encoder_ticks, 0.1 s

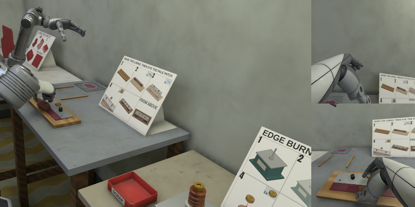R joints 41 62 -90 139 -10 -55 129, 438 -78 70, 1 60 -80, 100 -3 -1, 30, tips 13 19 134, 16 83 135, 7 47 80, -11 43 71. L joints 33 16 -11 133 19 -84 71, 639 111 347, 41 -73 -56, -91 -31 -26, 104, tips 9 10 133, 25 -112 135, 7 -113 135, -11 -113 131. Torso joints 771. Camera 199 -1450 558, 51 79 -34, 86 -51 9
2519,2754,1027,3635,1937,1418,3521,30,13,19,134,16,83,135,7,47,80,-11,43,71,2425,2232,1928,3561,2264,1094,2860,104,9,10,133,25,-112,135,7,-113,135,-11,-113,131,771

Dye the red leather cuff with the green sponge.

2511,2779,1034,3640,1935,1438,3520,30,14,19,134,16,83,135,7,47,80,-11,43,71,2425,2232,1928,3561,2263,1094,2860,104,9,10,133,25,-112,135,7,-113,135,-11,-113,131,771
